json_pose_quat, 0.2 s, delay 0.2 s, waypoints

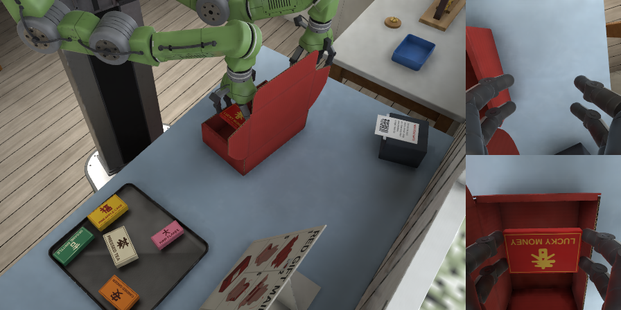R 449 155 125, 0 -2 -100, -99 -16 1, 85, tips 18 -51 147, 18 50 147, -18 50 147, -18 -51 147. L 415 440 126, 0 0 -100, 0 100 0, 68, tips 19 42 147, 18 -41 147, -18 -42 147, -18 42 147. Base. Camera 1072 -293 976, -49 34 -80, 56 83 1
{"right": {"position": [0.449, 0.155, 0.125], "rotation": [0.008, 0.763, -0.647, 0.004], "gripper": 0.085, "thumb": [0.018, -0.051, 0.147], "index": [0.018, 0.050, 0.147], "middle": [-0.018, 0.050, 0.147], "ring": [-0.018, -0.051, 0.147]}, "left": {"position": [0.415, 0.440, 0.126], "rotation": [0.001, 0.001, -1.000, -0.001], "gripper": 0.068, "thumb": [0.019, 0.042, 0.147], "index": [0.018, -0.041, 0.147], "middle": [-0.018, -0.042, 0.147], "ring": [-0.018, 0.042, 0.147]}, "base": [0.000, 0.000, 0.000]}

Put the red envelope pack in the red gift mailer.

{"right": {"position": [0.436, 0.260, 0.095], "rotation": [0.000, 0.748, -0.663, 0.001], "gripper": 0.070, "thumb": [0.018, -0.043, 0.147], "index": [0.018, 0.035, 0.147], "middle": [-0.018, 0.036, 0.146], "ring": [-0.018, -0.036, 0.147]}, "left": {"position": [0.415, 0.439, 0.127], "rotation": [0.001, 0.006, -1.000, -0.001], "thumb": [0.019, 0.043, 0.147], "index": [0.018, -0.042, 0.147], "ring": [-0.018, 0.043, 0.147]}}
